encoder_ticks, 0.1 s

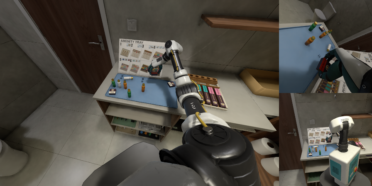R joints 48 45 68 69 -98 -74, 544 -486 117, 18 -9 -98, 45 90 0, 46, tips 17 19 125, 22 80 127, 3 80 127, -10 40 66, -21 39 60. Torso joints 332. Base. Head -32 47. Camera 83 -46 579, 55 -36 -76, -52 -85 2
2589,2556,2823,2836,936,1211,46,17,19,125,22,80,127,3,80,127,-10,40,66,-21,39,60,332,0,0,2048,1689,2580

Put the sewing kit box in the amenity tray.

2589,2556,2822,2837,936,1209,31,18,24,124,22,76,126,3,77,127,-10,40,65,-21,39,60,332,-10,-35,2022,1689,2580
